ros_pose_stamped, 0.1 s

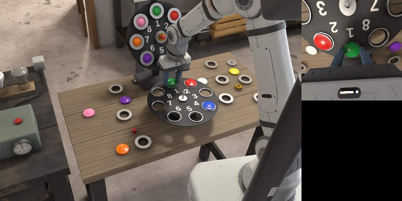R 539 180 91, 9 2 -100, -23 97 0, 43. Camera -356 446 847, 72 -15 -68, -18 -98 2
pose: {position: {x: 0.5392, y: 0.1804, z: 0.0914}, orientation: {x: -0.117, y: 0.992, z: 0.005, w: 0.048}}
gripper: {position: 0.0430}

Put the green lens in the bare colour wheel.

pose: {position: {x: 0.5392, y: 0.1804, z: 0.0912}, orientation: {x: -0.117, y: 0.992, z: 0.004, w: 0.052}}
gripper: {position: 0.0580}
